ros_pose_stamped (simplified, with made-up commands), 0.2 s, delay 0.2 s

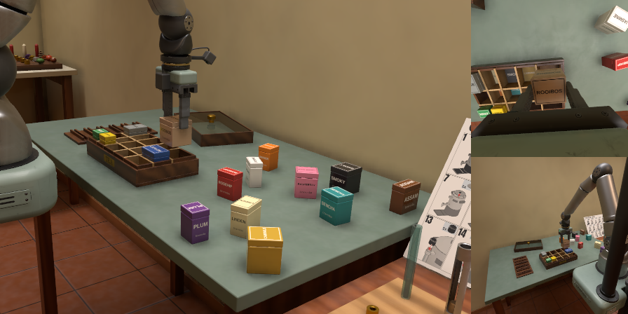R 452 60 131, 0 0 -100, 4 -100 0, 59. Base. Camera -101 -936 411, 56 77 -31, 81 -58 4
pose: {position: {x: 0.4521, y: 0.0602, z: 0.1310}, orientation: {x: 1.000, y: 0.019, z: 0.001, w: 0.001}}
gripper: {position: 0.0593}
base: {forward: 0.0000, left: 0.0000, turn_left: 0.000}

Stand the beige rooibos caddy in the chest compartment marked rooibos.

pose: {position: {x: 0.4515, y: 0.0600, z: 0.1004}, orientation: {x: 1.000, y: 0.019, z: 0.000, w: 0.001}}
gripper: {position: 0.0495}
base: {forward: 0.0000, left: -0.0001, turn_left: 0.000}
